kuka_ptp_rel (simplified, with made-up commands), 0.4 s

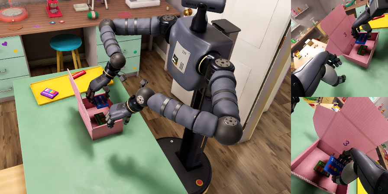R joints 82 33 -92 116 44 -83 84, 512 -59 971, 0 0 -100, 100 6 0, 52, tips 15 10 124, 21 78 125, 4 78 125, -13 77 121, -27 74 109. L joints 90 61 -92 120 76 -52 34, 489 159 1024, -7 -12 -99, -85 53 0, 37, tips 15 -21 124, 21 -73 125, 4 -73 125, -13 -73 122, -28 -75 109. Torso joints 724. Base. Camera 780 917 1853, -36 -67 -64, -91 42 7

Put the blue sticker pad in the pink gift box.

R: PTP_REL {A1 -0.07, A2 -3.25, A3 -0.16, A4 -1.88, A5 -0.16, A6 -0.85, A7 1.09}
R: GRIP(37.9)
L: PTP_REL {A1 -0.07, A2 0.01, A3 -0.03, A4 -0.04, A5 -0.05, A6 0.08, A7 -0.03}
L: GRIP(36.3)
